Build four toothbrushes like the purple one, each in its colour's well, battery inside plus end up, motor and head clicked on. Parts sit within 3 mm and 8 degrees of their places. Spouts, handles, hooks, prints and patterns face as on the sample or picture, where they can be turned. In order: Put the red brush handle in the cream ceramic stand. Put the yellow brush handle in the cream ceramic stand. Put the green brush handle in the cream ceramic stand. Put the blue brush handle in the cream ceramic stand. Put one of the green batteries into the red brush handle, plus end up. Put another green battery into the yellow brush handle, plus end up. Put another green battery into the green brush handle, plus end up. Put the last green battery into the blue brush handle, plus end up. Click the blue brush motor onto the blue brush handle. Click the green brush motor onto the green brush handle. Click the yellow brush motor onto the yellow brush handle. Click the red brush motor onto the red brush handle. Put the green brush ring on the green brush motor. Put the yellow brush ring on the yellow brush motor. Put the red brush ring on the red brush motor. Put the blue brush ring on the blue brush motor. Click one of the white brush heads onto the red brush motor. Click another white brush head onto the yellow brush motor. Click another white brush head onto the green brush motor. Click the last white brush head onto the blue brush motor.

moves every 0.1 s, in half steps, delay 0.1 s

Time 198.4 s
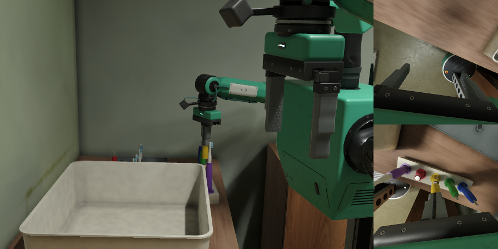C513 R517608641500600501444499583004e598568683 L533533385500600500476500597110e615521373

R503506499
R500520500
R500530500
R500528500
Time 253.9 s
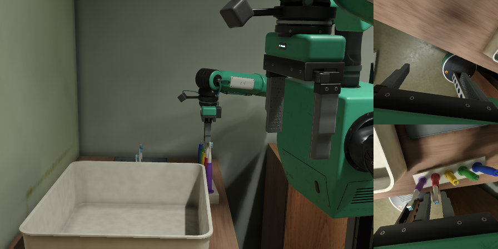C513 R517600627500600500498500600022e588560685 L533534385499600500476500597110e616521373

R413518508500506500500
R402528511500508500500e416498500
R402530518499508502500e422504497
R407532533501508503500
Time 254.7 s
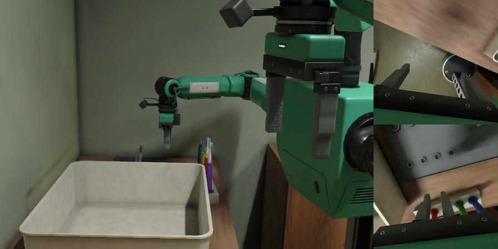C513 R481611639501600500510500600022e562559685 L533534385499600500476500597110e616521373

R441532581499508502503
R443532582499510502500
R442532584502510501500
R442532584502508501500
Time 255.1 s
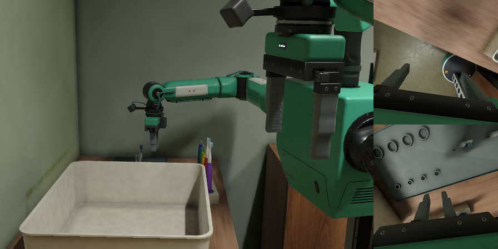C513 R468618656501600499516501599025e557559684 L533534385499600500476500597110e616521373

R443532582502508501500
R441532581501508503500
R446530577501508503500
R456524564502508501500
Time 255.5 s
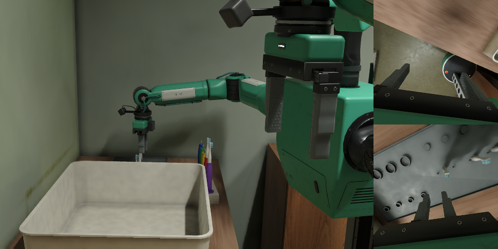C513 R456625673500600499522501598025e549561682 L533534385499600500476500597110e616521373

R468516548502506501500
R483506527
hold
hold
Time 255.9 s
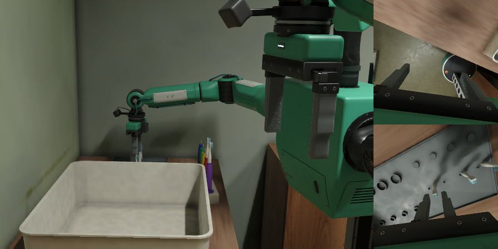C513 R450628682500600500525500597025e542562680 L533534385500600500476500597110e616521373

hold
R499514497502496501500
R500528496500494500500
R502532497500496500500
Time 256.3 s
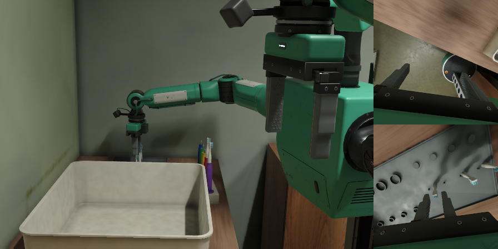C513 R450629682500600500524500597025e542562680 L533534385499600500476500597110e616521373

R503526499
R503514499
hold
hold
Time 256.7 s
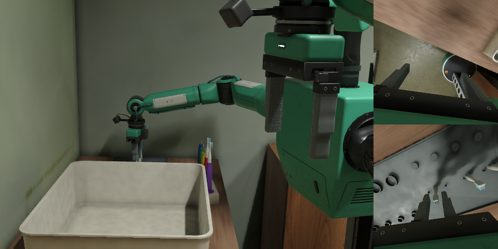C513 R450635681500600500523500597025e541563679 L533534385500600500476500597110e616521373

R503498499500500500475
hold
hold
hold
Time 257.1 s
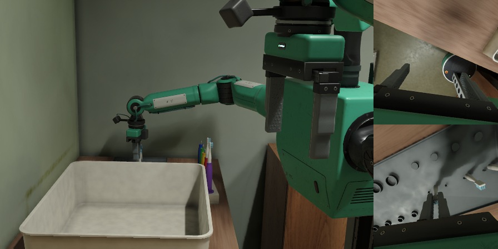C513 R450635681500600500523500597010e541563679 L533534385500600500476500597110e616521373

R503496499
R501484498
R501468498
R507450497
R517438492500498500500
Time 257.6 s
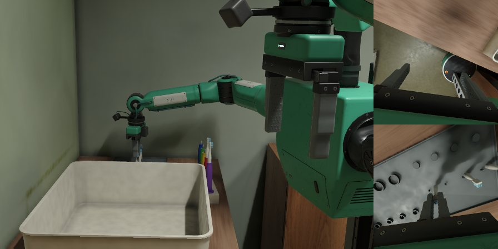C513 R450631681500600500523500597010e542563679 L533534385500600500476500597110e616521373

R542440477500494500500
R571448461500490500500
R584454451500488500500
R588456448498488499500e574496517 Le497498501
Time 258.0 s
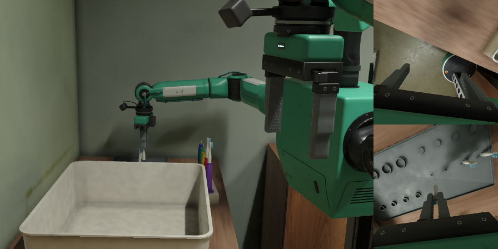C513 R458621677500600501519499598010e551560682 L533534385500600500477500597110e616521373

R587458450498488499500e572502513
R587458450498488499500e568502511
R590458449498490499500
R590456449498490499500
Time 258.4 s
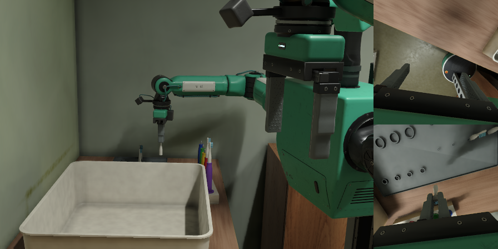C513 R478611664499600501509499600010e567559685 L533534385500600500476500597110e616521373

R590458449498488499500
R588458448499488497500
R587458450499488497500e557504499
R587458450498488499500e556510497
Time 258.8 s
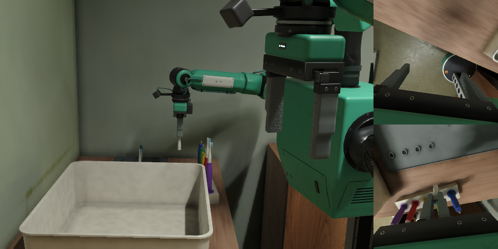C513 R496602654499600501501499600010e581559686 L533534385500600500476500597110e616521373

R587458450498488499500
R586460452498488499500e554486493 Le500500500
R571468461498490499500e552470492
R553476471499494497500e539464493
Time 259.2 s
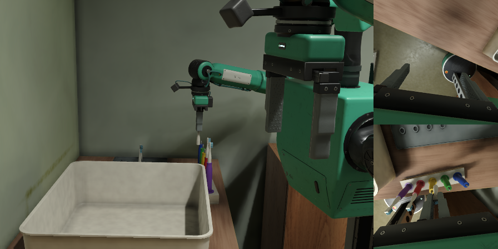C513 R513594643499600500493499600010e593559684 L533534385500600500477500597110e616521373

R528486484
hold
hold
R502500501
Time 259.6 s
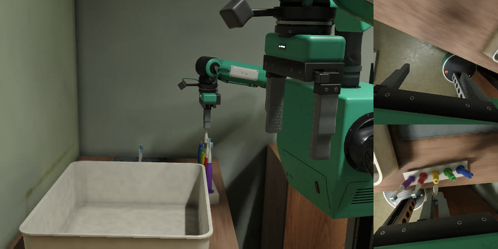C513 R518592640500600500491500600010e598554683 L533534385500600500476500597110e615521373

hold
hold
R500516500
R497532501
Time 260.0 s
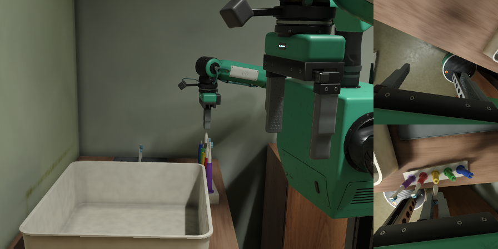C513 R518592640500600500491500600010e598554683 L533534385499600500476500597110e615521373

R497536501
R500530500
R502530501
R502532501
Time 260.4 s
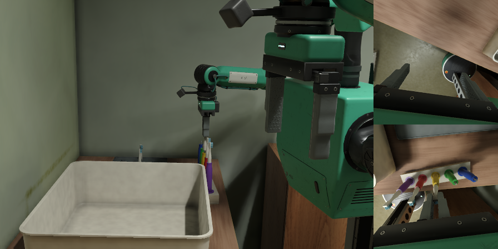C513 R517599640501600500491500600010e598554683 L533534385500600500476500597110e615521373

R503534502
R503538502e503504499
R502536504
R500532504498500499500
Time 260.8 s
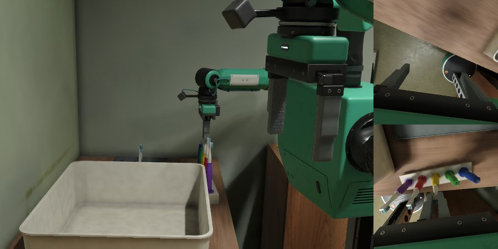C513 R517602640499600501491499600010e599553683 L534534384499600500476500597110e615521373

R500516504
R500500504
R501484503
R503472502
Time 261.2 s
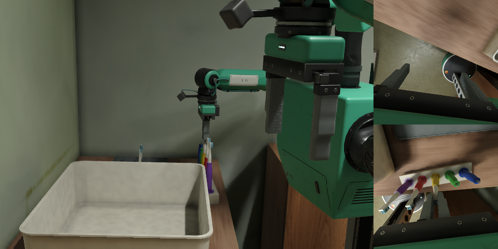C513 R517602641500600500491500600010e599554683 L533534385500600500477500597110e615521373

R504474500
hold
hold
R500498500
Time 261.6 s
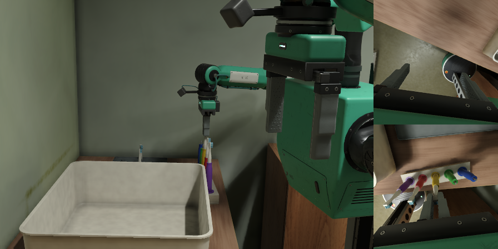C513 R517598641500600500491500600010e599554683 L533534385499600500476500597110e615521373

R500500500
R503512499
R503522499500498500512
R503518502
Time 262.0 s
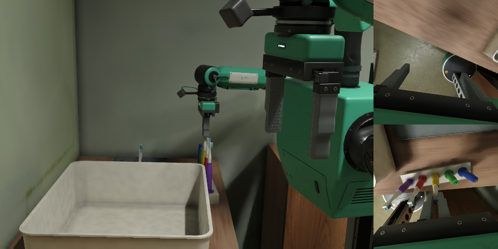C513 R517600640500600500491500600012e599553683 L533534385500600500476500597110e615521373

R502506501500500500500
R502500501
R502494501
R502472501e496510502
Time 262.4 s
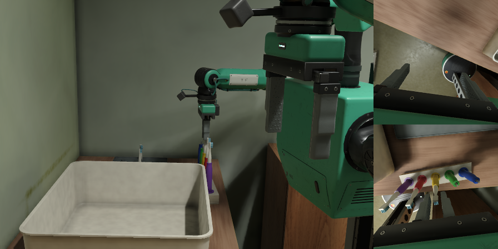C513 R517602641500600500491500600022e599553683 L533534385500600500476500597110e615521373

R497452505
R473466526500502500500
R446496549
R430522565500504500500
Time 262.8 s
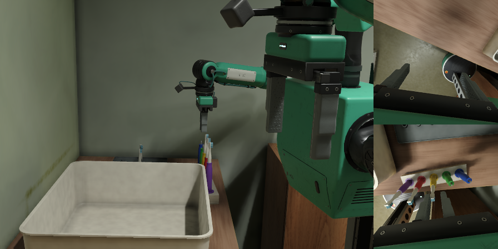C513 R515595643500600500491500600022e597554684 L533534385499600500476500597110e615521373

R427534570e456500506
R428540571502504501500e456506506
R427540570e452508506
R427540570502504501500
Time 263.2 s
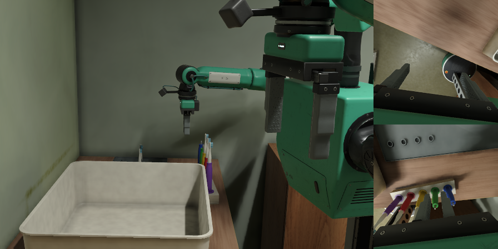C513 R498602659500600500494500600022e588554685 L533534385500600500476500597110e615521373

R427542570
R426542572502504501500
R426542572501504503503
R427540570501504503500
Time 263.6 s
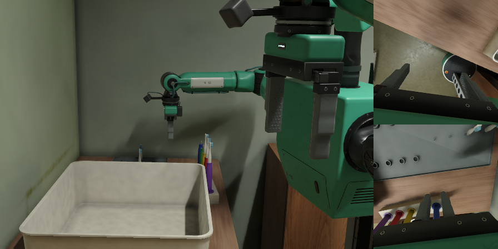C513 R482611674500600500497500600023e576555686 L533534385499600500476500597110e616521373

R427540570
R427540570502502501500
R425540569502504501500
R427540570502504501500
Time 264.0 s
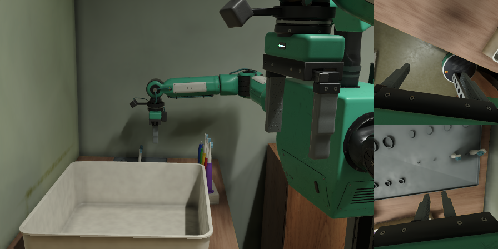C513 R467620689500600500499500600025e561557685 L533534385499600500476500597110e616521373

R429540567502504501500
R441532555
R456522541
R479510522
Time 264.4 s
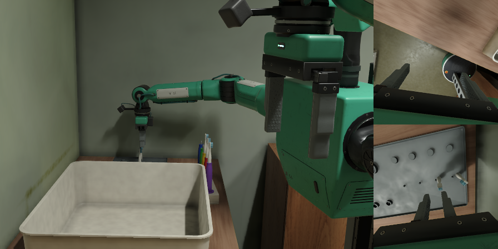C513 R453627702501600499501500600025e544562680 L533534385500600500476500597110e616521373

hold
R502496501
hold
hold
